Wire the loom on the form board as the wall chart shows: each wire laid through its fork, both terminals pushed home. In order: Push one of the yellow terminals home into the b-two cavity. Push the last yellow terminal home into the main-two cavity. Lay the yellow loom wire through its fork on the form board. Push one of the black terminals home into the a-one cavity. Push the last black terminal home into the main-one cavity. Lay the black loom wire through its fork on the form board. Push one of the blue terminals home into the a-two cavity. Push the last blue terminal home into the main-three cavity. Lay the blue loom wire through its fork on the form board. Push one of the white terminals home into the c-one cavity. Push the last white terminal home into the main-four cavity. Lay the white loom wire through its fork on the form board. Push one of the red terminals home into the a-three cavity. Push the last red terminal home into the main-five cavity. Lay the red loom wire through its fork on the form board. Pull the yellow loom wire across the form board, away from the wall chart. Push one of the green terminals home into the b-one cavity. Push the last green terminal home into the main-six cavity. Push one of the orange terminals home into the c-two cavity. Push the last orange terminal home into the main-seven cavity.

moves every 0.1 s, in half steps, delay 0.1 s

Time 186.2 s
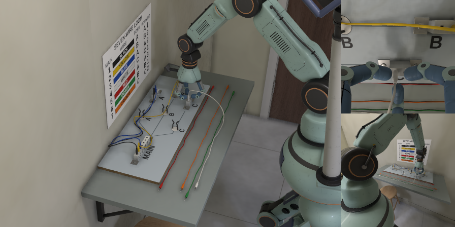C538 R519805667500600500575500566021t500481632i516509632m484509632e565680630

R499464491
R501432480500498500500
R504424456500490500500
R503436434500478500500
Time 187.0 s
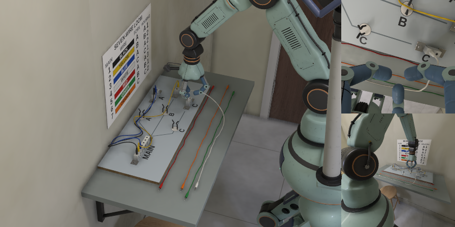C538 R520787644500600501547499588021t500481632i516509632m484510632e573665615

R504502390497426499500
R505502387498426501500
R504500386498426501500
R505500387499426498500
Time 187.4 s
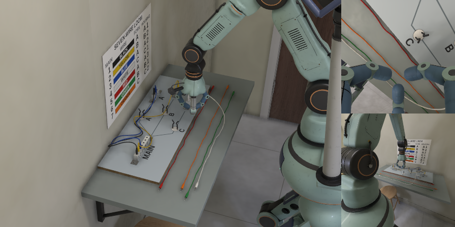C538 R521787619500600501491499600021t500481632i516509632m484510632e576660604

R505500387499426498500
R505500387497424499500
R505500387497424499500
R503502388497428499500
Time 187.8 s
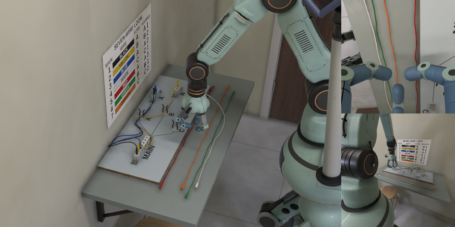C538 R523787594500600501438499578021t500481632i516509632m484510632e577657594

R505504387497430499500
R505512395497434499500
R503532406497448499500
R502556418497466499500
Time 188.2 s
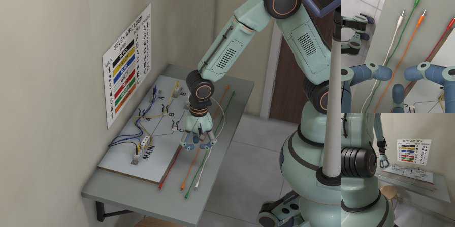C538 R524789570500600501407500537021t500481632i516509632m484510632e576658585

R502578433497482499500
R502586447
R501558470
hold
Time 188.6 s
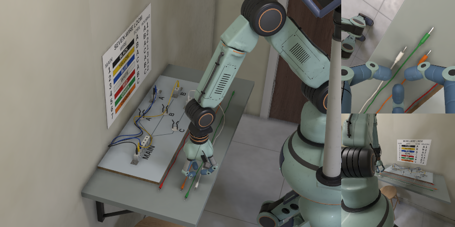C538 R525805556501600500403501526021t500481632i516509632m484510632e565667576

R500502500
R501500502500500500500
hold
hold
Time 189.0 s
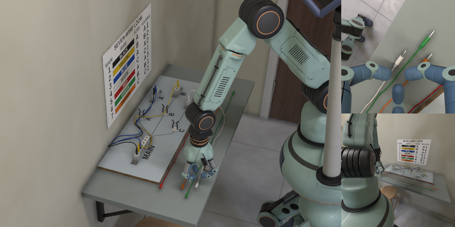C538 R525806556500600500403500526021t500481632i516509632m484510632e563668575

R499524498500502500500
R499544498501506502500
R499546498
R499534498500504500500
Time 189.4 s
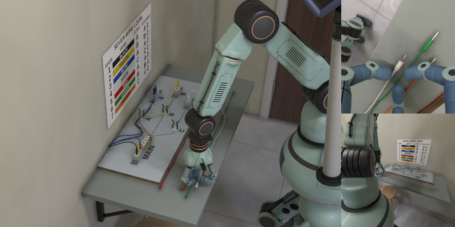C538 R525812556500600500404500528021t500481632i516509632m484510632e560671573

R500524500
R500518500
R500510500
hold
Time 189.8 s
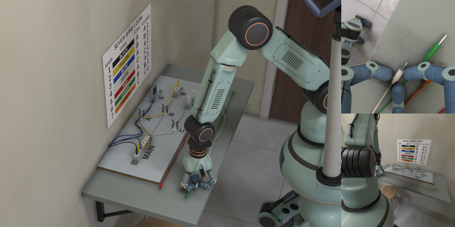C538 R525817555500600500404500530021t500481632i516509632m484510632e556675572

Rm501500500
hold
Rt500505500i496498500m504498500
hold
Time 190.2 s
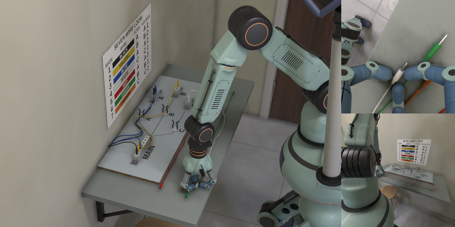C538 R525817556500600500404500530020t500482632i515509632m484509632e556676572

Rt500505500i496497500m504498500
Rt500504500i496497500m504497500
Rt500504500i496497500m504497500
Rt500499500i500499500m504497500
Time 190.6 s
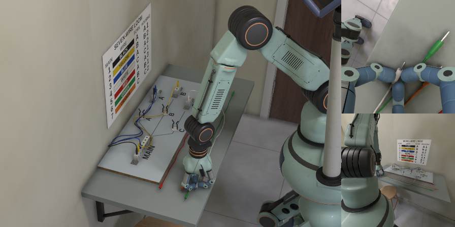C538 R525817556500600500404500530010t500488633i511507633m489507632e556676572

Ri501500500m504497500
Rm505497500
Ri499500500m501499500
Rt500503499i496498498m502498498
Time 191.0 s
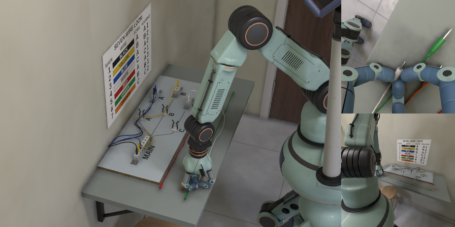C538 R525817556500600500404500530008t500486633i511506633m492505633e556675572

Rt500505497i493496495m505497495
Ri494496496
hold
R500504500t500504498
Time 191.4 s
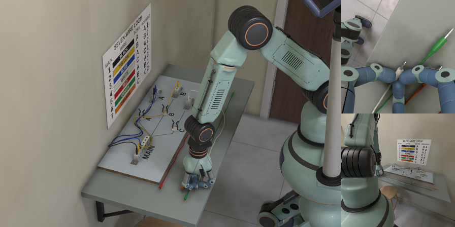C538 R525817555500600500404500530005t500487632i508506632m493505632e556676572

R500506500
Rt500505498m505496496
R499502498
R497490499502506499500
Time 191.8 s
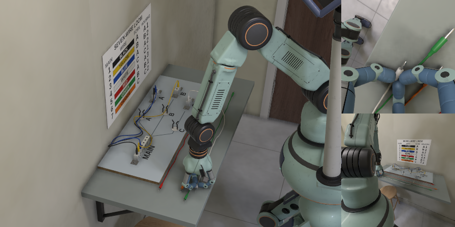C538 R525817555500600500404500530005t500488632i507506632m493505632e556676572

R492478503502516496500i496496497
R485476506506538491500
R476482512510560486500
R470490513512574482500
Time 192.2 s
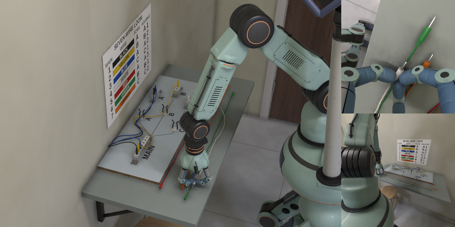C538 R522813556505600503413503550004t500488632i507507632m493505632e557674573

R466494514514582481500
R464494515519586482500
R464494515522584482500
R466494514526582485500
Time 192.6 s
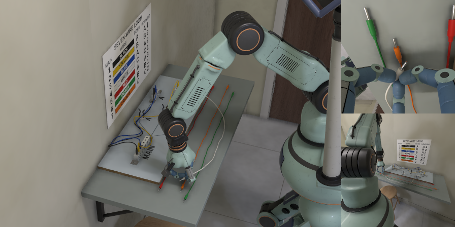C538 R515811560522597506460503591004t500488632i507507632m493505632e551681574

R464494515530580484500
R467498513529570485500
R470506513524560488500
R476516512514538493500
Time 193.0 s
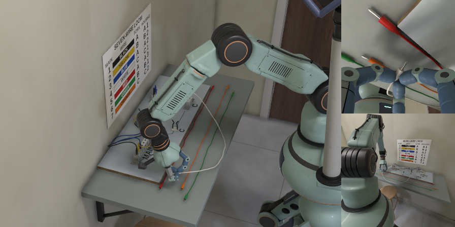C538 R508811563538592509515485598004t500488632i507507632m493506632e544691574

R480522509508518497500
R480514506
R482504505
R482498503499498506500
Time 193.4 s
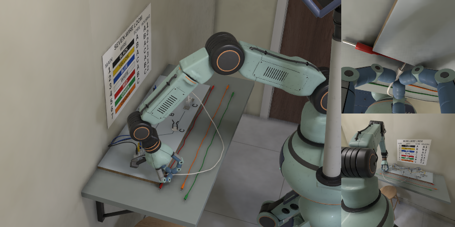C538 R504814565542591508528479594004t500488632i506507632m493506632e540699575

R478494500498496511500
R480492499494494523500
R484490501492492535500
R489488505492490537500
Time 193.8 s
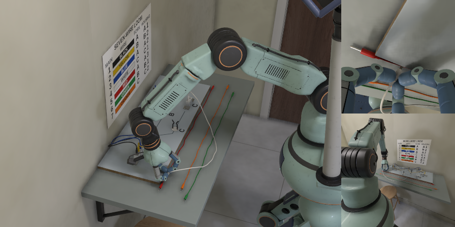C538 R500812564529595506527485595004t500488633i505505631m492505632e542695576

R491488508492490537500
R491490511491490533500
R489486512493490525500t500503498i499500499m505496496
R493466507496494515500
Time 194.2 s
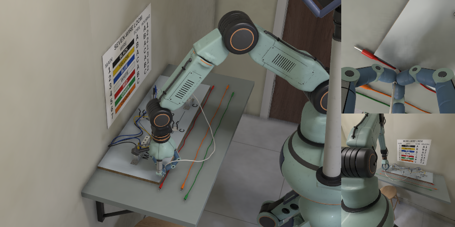C538 R497810566504600501522498598003t500489632i506503630m492506633e549683579

R497448502m505496497
R500462500
hold
hold
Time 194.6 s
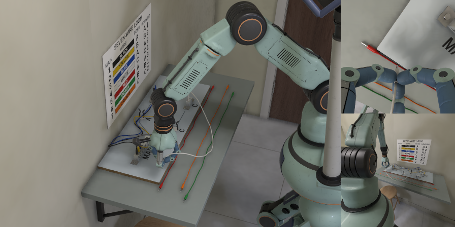C538 R496802567499600500520500598003t500489632i506504631m493505633e554676581

hold
R499454496500496500500t500504498i497498498m506496496
R496410491500488500500t500506496i494497496m508494493
R491408477499468498500t500507496i493496496m509494493
